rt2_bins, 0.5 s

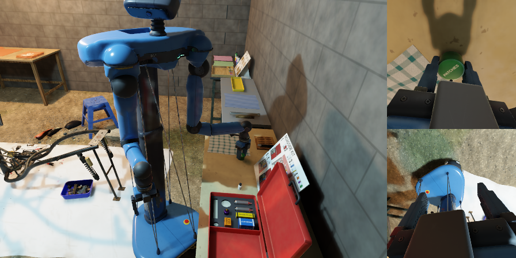R 299 -285 95, 0 0 -100, -34 -94 0, 94. L 280 450 27, 0 0 -100, -2 -100 0, 46. Base. Camera 1003 -642 980, -64 58 -51, 66 75 2

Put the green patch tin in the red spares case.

0 128 128 128 128 128 128 0 146 96 175 128 128 128 157 128 128 128
